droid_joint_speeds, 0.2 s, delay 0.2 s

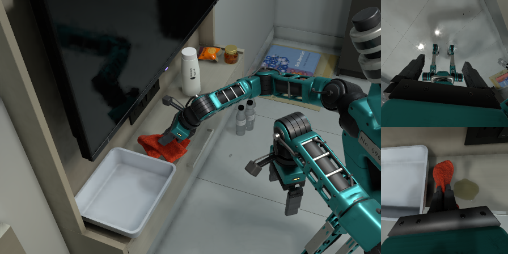R joints 33 64 -26 105 36 -83 -122, 520 -466 890, 54 -37 -76, -57 -82 0, 8. L joints 116 15 -83 95 117 -100 -104, 363 -1 1075, 0 -1 -100, -14 -99 1, 93. Torso joints 119. Camera 766 567 1946, -23 -69 -69, -93 36 -5

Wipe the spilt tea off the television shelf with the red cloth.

[-0.15, -0.03, -0.05, -0.10, -0.05, 0.21, 0.03, 0.95, 0.00, 0.00, 0.00, 0.00, 0.00, 0.00, 0.00, 0.01, 0.000]
